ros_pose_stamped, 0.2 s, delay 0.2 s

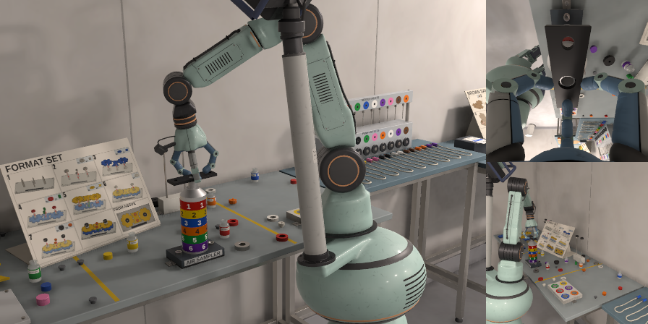R 280 212 1079, -5 -20 -98, 72 -69 10, 41, tips 0 -30 133, 26 16 133, -21 13 131. Base. Camera -789 1245 1539, 64 -72 -27, -75 -66 -2
pose: {position: {x: 0.2803, y: 0.2122, z: 1.0794}, orientation: {x: 0.917, y: 0.385, z: -0.059, w: 0.082}}
gripper: {position: 0.0408}
thumb: {thumb_x: 0.0000, thumb_y: -0.0300, thumb_z: 0.1326}
index: {index_x: 0.0256, index_y: 0.0161, index_z: 0.1327}
middle: {middle_x: -0.0214, middle_y: 0.0129, middle_z: 0.1307}
base: {forward: 0.0000, left: 0.0000, turn_left: 0.000}

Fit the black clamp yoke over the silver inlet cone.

pose: {position: {x: 0.2801, y: 0.2121, z: 1.0627}, orientation: {x: 0.917, y: 0.385, z: -0.059, w: 0.082}}
gripper: {position: 0.0255}
thumb: {thumb_x: 0.0000, thumb_y: -0.0265, thumb_z: 0.1311}
index: {index_x: 0.0230, index_y: 0.0125, index_z: 0.1310}
middle: {middle_x: -0.0211, middle_y: 0.0128, middle_z: 0.1306}
base: {forward: -0.0001, left: 0.0000, turn_left: 0.000}
